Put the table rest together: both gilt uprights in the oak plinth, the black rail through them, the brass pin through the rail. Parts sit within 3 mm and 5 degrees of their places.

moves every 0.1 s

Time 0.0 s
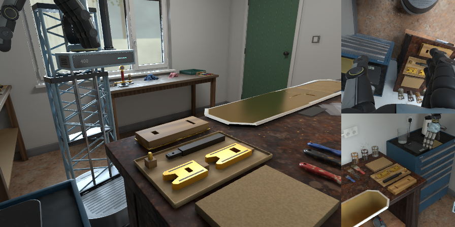C518 R430495382500600500571500570152t500408676i530590678m500590678r470590678e399368477

hold
Ri500503499r500503499
Ri500513494r500513494
Ri500520490r500520490
Ri500528483r500528483
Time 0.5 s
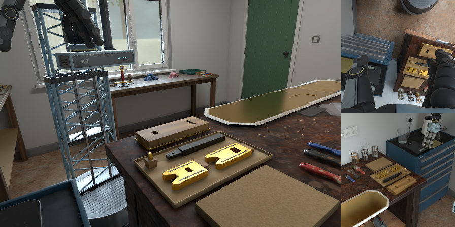C518 R430495381500600500571500570152t500408676i530601673m500590678r470601673e399368477

Ri500522485r500522485
Ri500512491r500512491
Ri500506495r500506495
Ri500503497r500503497
hold
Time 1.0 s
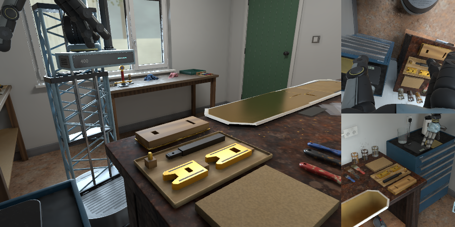C518 R430495382500600500571500570152t500407676i530623659m500590678r470623659e399368477

R505502498500503500500t500504500i500502498m500497500r500502498
R514506495500508500500t500507500m500493500
R523511491500513500500t500510500m500490500
R528514489500516500500t500510500m500490500
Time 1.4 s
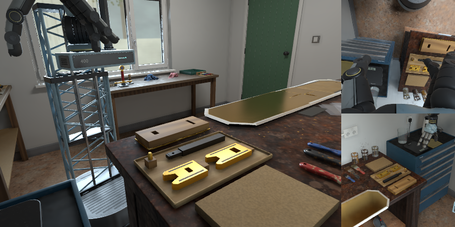C518 R436499379500600500580500560142t500416676i530622660m500581679r470622660e402370474

R530515489500517500500t500510499m500490499
R531514488499518499500t500508499m500490499
R531514488499518499500t500507500m500489500
R531515489500517500500t500506500m500489500
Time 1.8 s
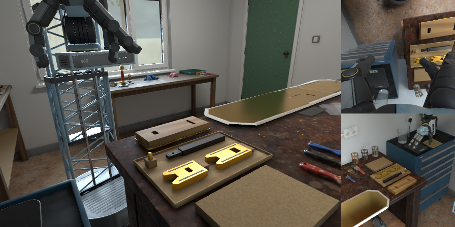C518 R450505373500600500593500536119t500425676i530622660m500568678r470622660e410376466

R530516489500517500500t500507500m500489500
R530517489499518499500t500507500m500489500
R528517489499518499500t500508500m500489500
R527518489499517499500t500508500m500489500
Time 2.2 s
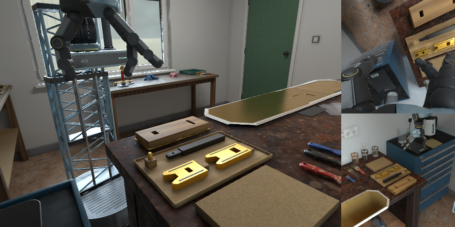C518 R462512368501600500600499510098t500433676i530622660m500555678r470622660e420384460

R528519490500517499500t500509500m500488500
R527519490500518500500t500509499m500490500
R526520490499518500500t500509499m500495500
R525521491499517499500t500509500m500496500
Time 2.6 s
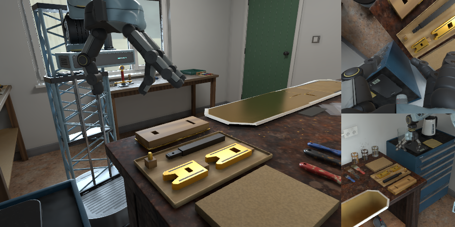C518 R474521363501600500598499483078t500443676i530622660m500545678r470622660e430392455

R523522491499517499500t500509500m500498500
R522523491499518499500t500510500
R522525492500518499500t500502500m500495500
R522525492500518500500t500509499i500499500m500484497r500499500
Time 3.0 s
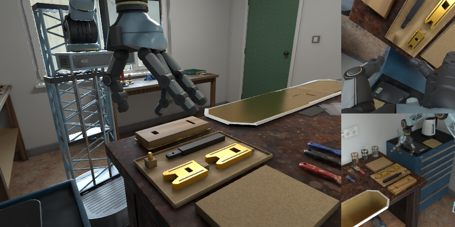C518 R482530360501600499592499460068t500451676i530622660m500542678r470622660e439402450

R520526492499517500500t500502500i500503497m500501500r500503497
R519527493499517499500m500502500
R517529494499518499500t500501500i500505496m500508501r500505496
R516530494499518499500i500505496r500505496
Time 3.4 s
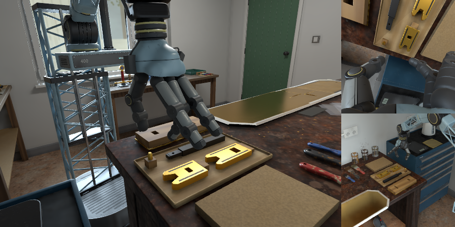C518 R492543356501600499575498434063t500454676i530622660m500540678r470622660e448413447

R516531494499517499500i500504496r500504496
R515531495500517499500i500502498r500502498
R511526496500514500500i500502498r500502498
R507519497499510500500i500504496r500504496
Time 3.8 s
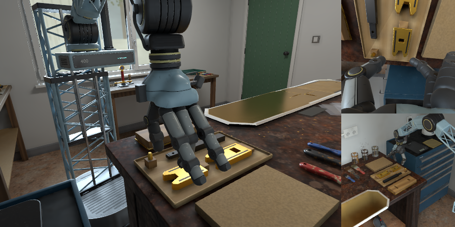C518 R497556354501600499558498419064t500454675i530622659m500542678r470622659e454425444

R504510499499505499500
hold
hold
R500500500500500500500
hold
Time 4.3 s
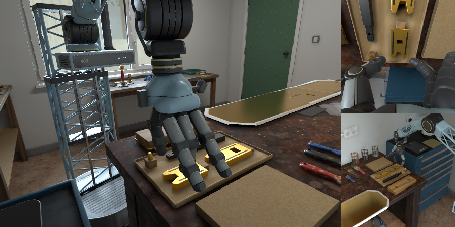C518 R498557354502600498556498417064t500454675i530622659m500542678r470622659e455426444

hold
R501510499
R503519499e507515497
R503523499
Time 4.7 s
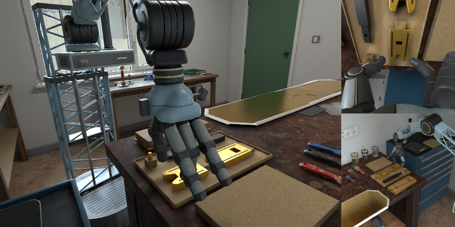C518 R498562353501600498556498417064t500454675i530622659m500542678r470622659e457430443

R502519499
R499514500
R499510500
hold
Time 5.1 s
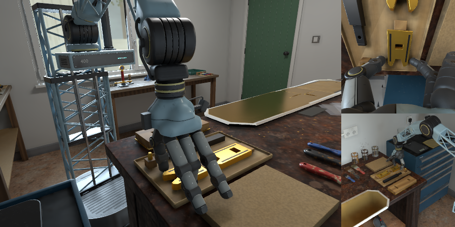C518 R499569353501600498556498417064t500454675i530622659m500542678r470622659e458434441

hold
hold
hold
R500501500t500501500i500502498m500499500r500502498
R500502500t500505500m500495500
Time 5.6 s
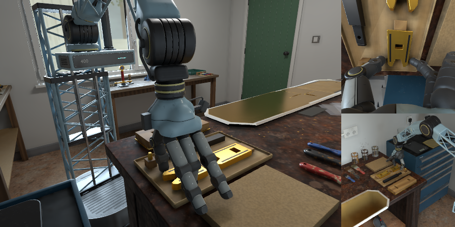C518 R499569353502600498556498417064t500455675i530622659m500542678r470622659e458434441

hold
Ri500503497m500495500r500503497
Rt500505500m500495500
hold
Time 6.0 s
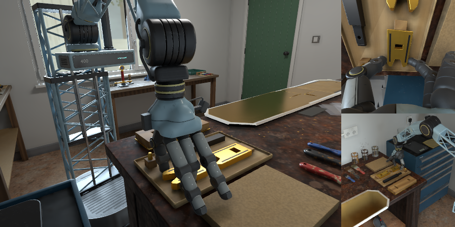C518 R499569353501600498556498417055t500458676i530621661m500536678r470621661e458435441

Rt500505500m500495500
Rt500502500m500497500
Rt500503500i500501499m500496499r500501499
Rt500504500i500498501m500495499r500498501
Ri500497502r500498502
Ri500499501r500499501
